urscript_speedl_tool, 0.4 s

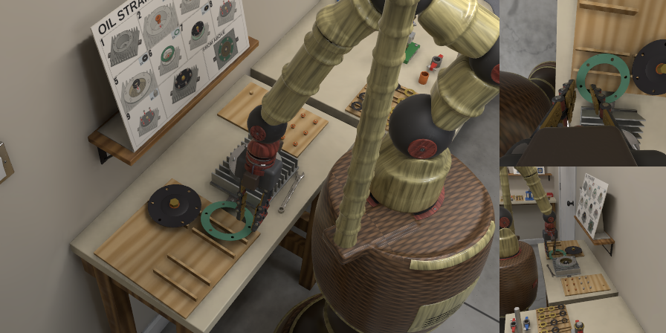R 36 1276 919, -10 99 -13, -89 -3 46, 31. Camera 1329, 2 77 64, 100 -3 0

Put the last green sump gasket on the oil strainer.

speedl(in_tool([-0.003, -0.002, 0.009, 0.00, 0.02, -0.04]), a=5)
rq_move(194)
